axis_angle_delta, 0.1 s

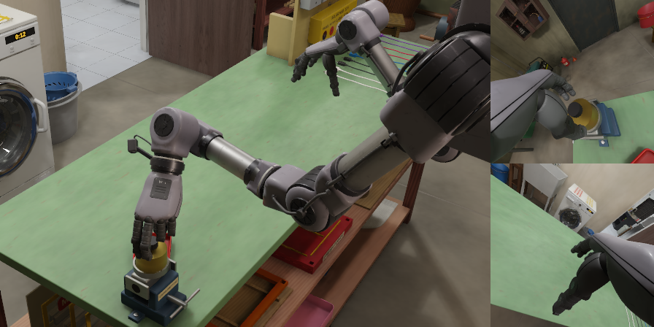R 530 -276 287, 0 0 -100, 100 0 0, 96, tips 15 -12 123, 26 105 124, 5 106 125, -16 106 122, -40 102 103. L 499 326 171, 0 0 -100, 45 -89 0, 64, tips 15 -7 125, 24 -86 125, 5 -86 125, -11 -40 66, -27 -38 59. Base. Camera -201 990 987, 50 -67 -55, -78 -62 6

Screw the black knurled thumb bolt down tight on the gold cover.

left position: 0.0 0.0 0.0; gripper: 5.5; thumb: 0.0 -0.3 0.0; index: 0.0 0.5 0.0; middle: 0.0 0.5 0.0; ring: 0.0 0.0 0.0; little: 0.0 0.0 0.0
base: 0.0 0.0 0.0
